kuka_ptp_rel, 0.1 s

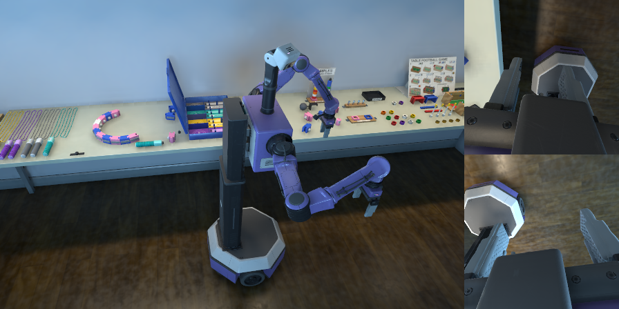R joints 103 102 96 117 43 139 142, 350 -482 250, 0 0 -100, 0 -100 0, 94. L joints 138 7 8 101 -5 -45 22, 511 228 94, 0 0 -100, -7 -100 0, 49. Torso joints 688. Base. Camera -362 -1261 1234, 15 76 -63, 98 -17 3

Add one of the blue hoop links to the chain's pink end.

R: PTP_REL {A1 0.01, A2 0.05, A3 0.03, A4 0.06, A5 -0.01, A6 0.04, A7 -0.01}
L: PTP_REL {A1 0.06, A2 0.02, A3 -0.01, A4 0.08, A5 -0.02, A6 0.04, A7 -0.01}
SET_base({forward 15.0, left 0.0, turn_left 0.01})
